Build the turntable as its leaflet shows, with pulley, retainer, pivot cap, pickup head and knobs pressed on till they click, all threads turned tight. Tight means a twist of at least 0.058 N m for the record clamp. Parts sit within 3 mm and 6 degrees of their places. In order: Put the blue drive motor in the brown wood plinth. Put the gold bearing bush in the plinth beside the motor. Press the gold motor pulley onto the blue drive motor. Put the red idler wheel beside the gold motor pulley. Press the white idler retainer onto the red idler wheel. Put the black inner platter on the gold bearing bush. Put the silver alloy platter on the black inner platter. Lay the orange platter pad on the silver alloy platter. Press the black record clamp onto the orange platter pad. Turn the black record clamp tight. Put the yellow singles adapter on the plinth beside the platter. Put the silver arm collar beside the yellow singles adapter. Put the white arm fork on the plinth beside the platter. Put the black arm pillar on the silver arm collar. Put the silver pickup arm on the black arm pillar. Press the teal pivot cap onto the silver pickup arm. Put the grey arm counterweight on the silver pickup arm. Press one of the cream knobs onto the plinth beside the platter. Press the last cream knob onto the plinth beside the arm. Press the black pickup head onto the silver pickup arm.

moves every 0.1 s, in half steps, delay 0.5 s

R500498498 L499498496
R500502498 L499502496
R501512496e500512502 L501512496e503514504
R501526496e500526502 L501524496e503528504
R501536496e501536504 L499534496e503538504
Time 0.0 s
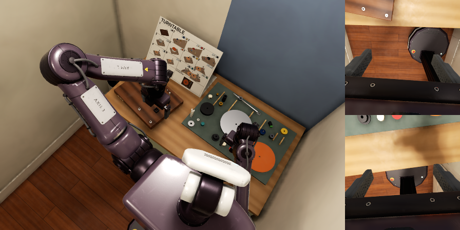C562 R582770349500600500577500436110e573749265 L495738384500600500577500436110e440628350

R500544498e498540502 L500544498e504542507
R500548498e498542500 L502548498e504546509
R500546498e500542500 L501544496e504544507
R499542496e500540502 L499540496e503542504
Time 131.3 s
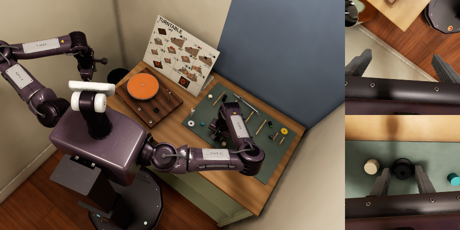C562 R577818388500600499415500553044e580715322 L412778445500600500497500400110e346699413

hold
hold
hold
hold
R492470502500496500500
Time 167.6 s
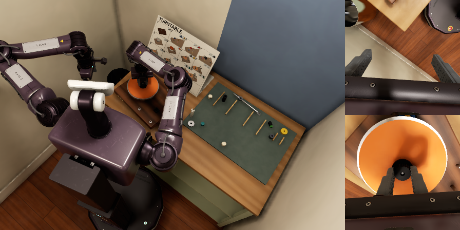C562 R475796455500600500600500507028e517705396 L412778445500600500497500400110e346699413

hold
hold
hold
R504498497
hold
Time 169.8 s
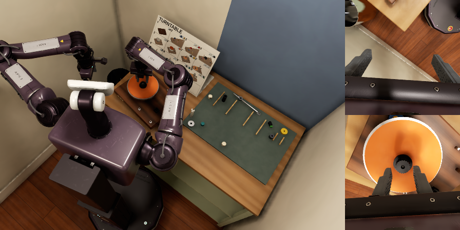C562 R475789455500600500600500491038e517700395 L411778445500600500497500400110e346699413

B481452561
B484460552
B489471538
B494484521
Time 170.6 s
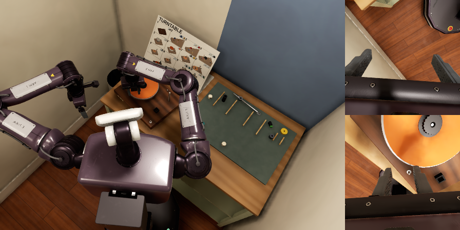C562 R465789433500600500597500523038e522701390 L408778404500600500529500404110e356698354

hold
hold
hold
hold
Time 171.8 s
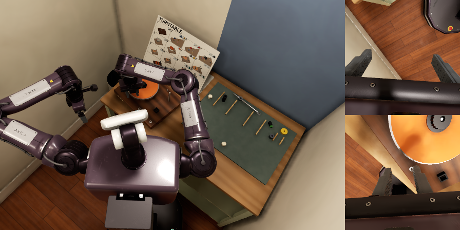C562 R464789431500600500596500526038e523700390 L407778400500600500532500405110e358699347

R607506483502516500500
R607506485502516500500
R609508485504518499500e587506467
R609508483504518499500e584502459
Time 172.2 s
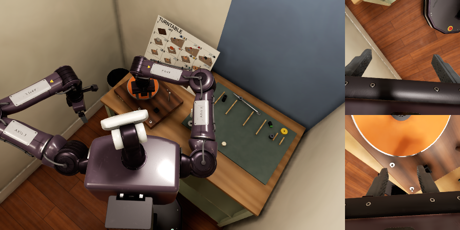C562 R481790429499600502599500516052e543700391 L408778400500600500532500405110e358698347

R609508483502518500500e581504454
R609506483502518500500e574510451
R607506483504518499500e571510445
R607508485504518499500e564510443
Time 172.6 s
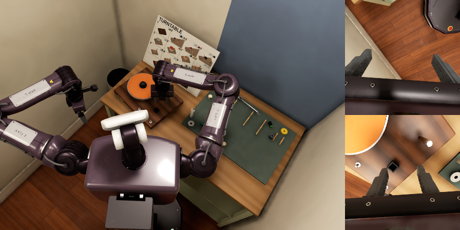C562 R505792425500600505600500503052e565700386 L408778400500600500532500405110e358699347

R607508485504518499500e559512439
R609508483504518499500e553516439
R609508483504518497500
R607508483504518497500
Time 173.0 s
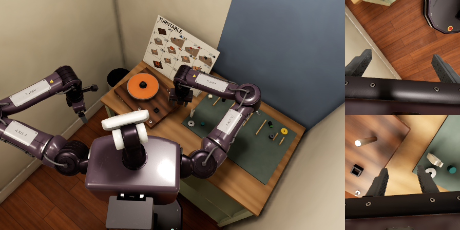C562 R528794422501600507599500489052e584701375 L408778400500600500532500405110e358699347

R607510485504518497500
R607510485504516499500
R607510485504516499500
R607512483504518497500e519514449
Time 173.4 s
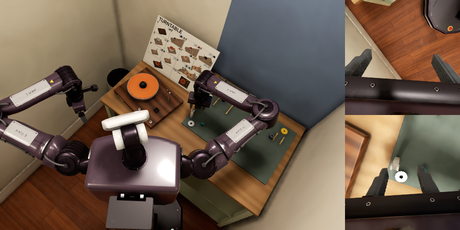C562 R552796419502599510597501476052e598704360 L408778400500600500532500405110e358699347

R607512483502518498500
R605510483504518497500
R605512483504518497500
R605510483504518497500
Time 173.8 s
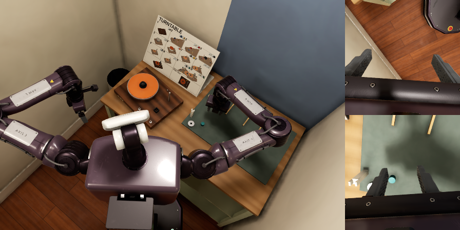C562 R576798416504599513593501463052e607710345 L408778400500600500532500405110e358699347

R607510483504518497500
R607510483504518497500
R605510483503518495500
R605510483503518495500
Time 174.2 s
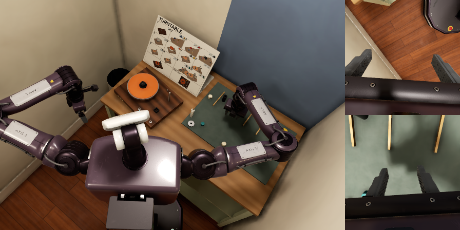C562 R599801412507599514587501451052e611714333 L408778400500600500532500405110e358699347

R605510483502518498500
R605508485504518497500
R605510483503518495500
R604510481503518495500
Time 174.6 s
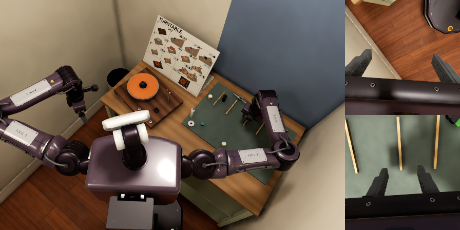C562 R623804409510598515580501439052e612717327 L408778400500600500532500405110e358699347

R600510482501516496500
R593508486501516496500
R571504490504512497500
R549502490502508498500
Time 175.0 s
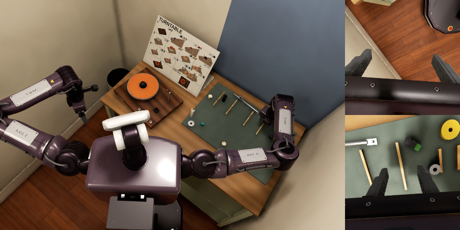C562 R647807405514598515571501429052e612717328 L408778400500600500532500405110e358699347

R525500493
hold
hold
hold
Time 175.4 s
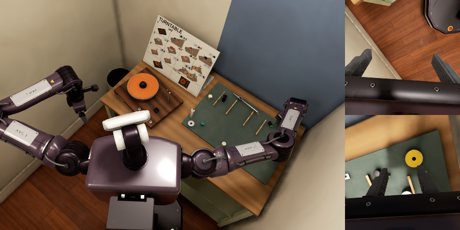C562 R669810402518597514561500421052e610718338 L408778400500600500532500405110e358699347

hold
hold
R496496499
R493494497
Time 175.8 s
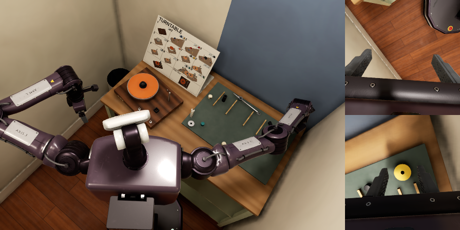C562 R676810401519597514558500419052e608720344 L408778400500600500532500405110e358699347

R493496497
hold
hold
R495516497
R495534495
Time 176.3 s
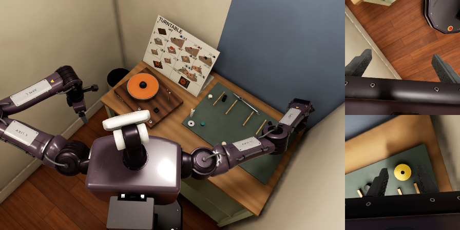C562 R676810401520597514558500419052e608720343 L408778400500600500532500405110e358699347

R495538495
R495532495
R495518497
hold
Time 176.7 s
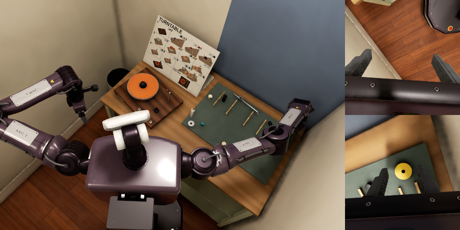C562 R675810401520597514558500419052e609720343 L408778400500600500532500405110e358699347

hold
R497496496502502500475
hold
R500496498500500500500
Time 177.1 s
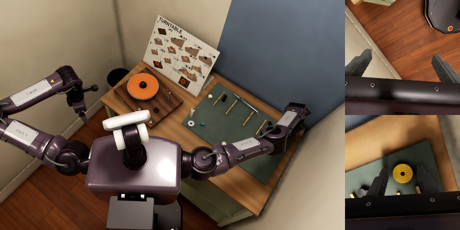C562 R675818400520597514558500419052e608723344 L408778400500600500532500405110e358699347

hold
hold
hold
hold
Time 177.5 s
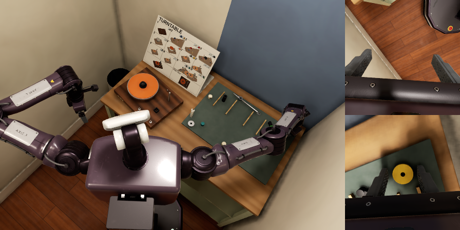C562 R675819400520597514558500418052e608723344 L408778400500600500532500405110e358699347

hold
R488470500500498500500
R474446505500492500500
R446450515500482500500
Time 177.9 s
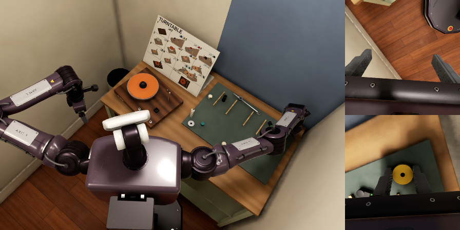C562 R675819400520597514558500418036e608723344 L408778400500600500532500405110e358699347

R415466525500474500500
R400476530500470500500
R396480533500468500500
R397484535500466500500
R396484533500466500500
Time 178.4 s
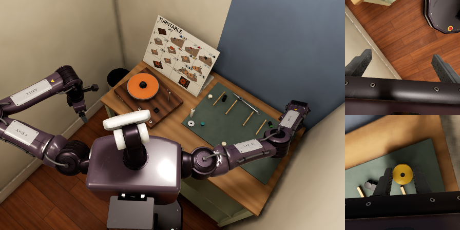C562 R671812402519597515561500421036e609720340 L408778400500600500532500405110e358699347

R396484531500466502500
R396482533500468502500
R396484533500468500500
R396484533500466500500
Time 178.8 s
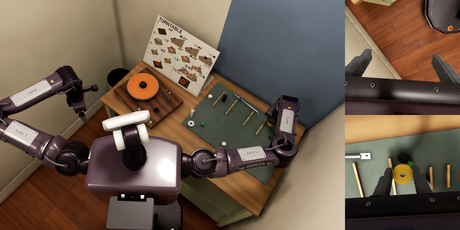C562 R650807409516597519578500437036e612718331 L408778400500600500532500405110e358699347

R396484531500466500500
R396484531500468502500e491486538 Le503498504
R398484530500468502500
R398482532500466500500
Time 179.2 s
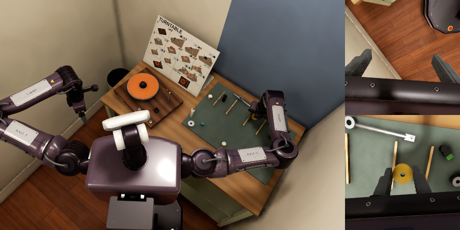C562 R628804417510597522591500459036e612718330 L408778400500600500532500405110e358698347

R396484531500466500500
R396484531500468500500
R398484530500468500500e474482562
R398484530500466500500
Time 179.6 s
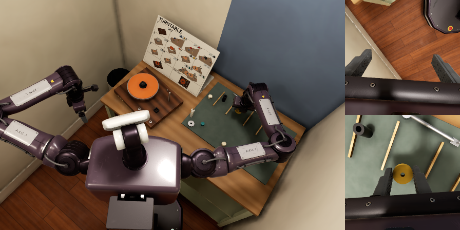C562 R605801424504597524599500483036e611716335 L408778400500600500532500405110e358698347

R398482530500466502500
R398484530500468502500
R398484530500468500500
R398484530500468500500e450482565
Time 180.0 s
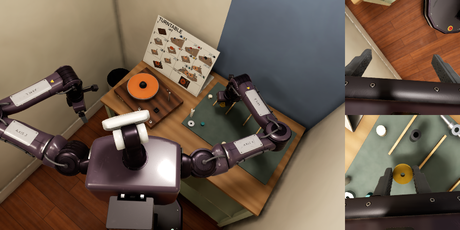C562 R583798432498597524600500508036e608714345 L408778400500600500532500405110e358698347

R402484530500468500500
R409484526502470500500
R429486520502478502500
R454492513500484502500
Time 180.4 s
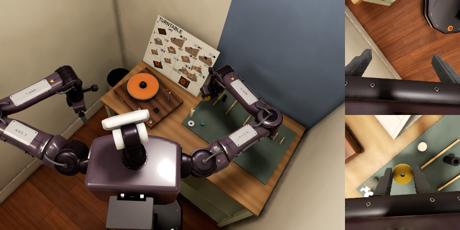C562 R560795439492597523594500533036e601711358 L408778400500600500532500405110e358698347

R478496504
hold
hold
R502498498
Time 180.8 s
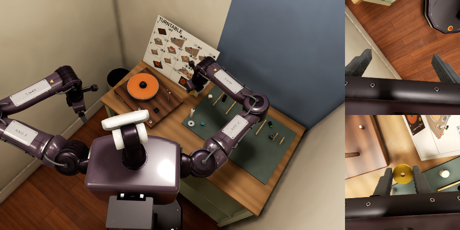C562 R539792446487597521584500554036e591708370 L408778400500600500532500405110e358699347

hold
hold
R504500497
hold
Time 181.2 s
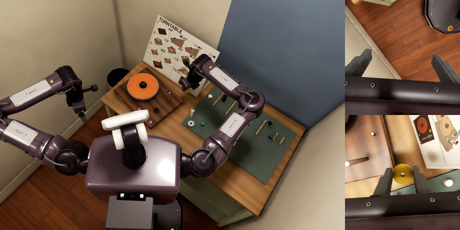C562 R535791447485597520581500558036e587707374 L408778400500600500532500405110e358699347

hold
hold
B500499505
B499495518
B498489536
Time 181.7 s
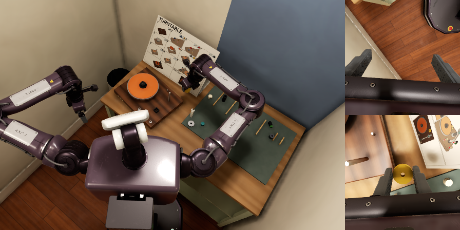C562 R535791447485597520581500558036e587708374 L408778400500600500532500405110e358699347

B498484551
B497483558
B497484556
B498486548
B499490533
